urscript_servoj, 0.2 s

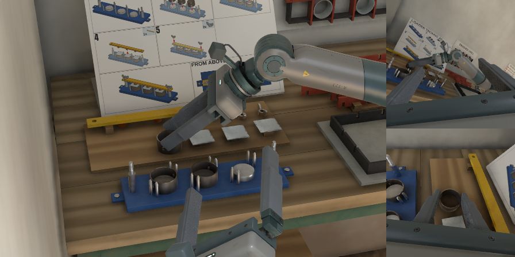R joints 50 13 -53 80 -132 54 -4, 769 71 40, 47 59 -66, 78 -62 1, 49. L joints -19 3 25 139 -88 60 -17, 436 194 190, 72 -67 14, -58 -50 64, 128. Torso joints 701. Base. Camera -111 658 740, 68 -49 -54, -60 -80 -1
servoj([0.8658, 0.2326, -0.9212, 1.3999, -2.2962, 0.9504, -0.0772]) # right
rq_move(157) # right
servoj([-0.3283, 0.0456, 0.4443, 2.4272, -1.5288, 1.0546, -0.2939]) # left
rq_move(0) # left
set_torso([0.701])
set_base([0.000, 0.000, 0.0000])

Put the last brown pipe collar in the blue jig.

servoj([0.8689, 0.2332, -0.9203, 1.4039, -2.2953, 0.9557, -0.0740]) # right
rq_move(173) # right
set_base([0.000, 0.000, 0.0001])
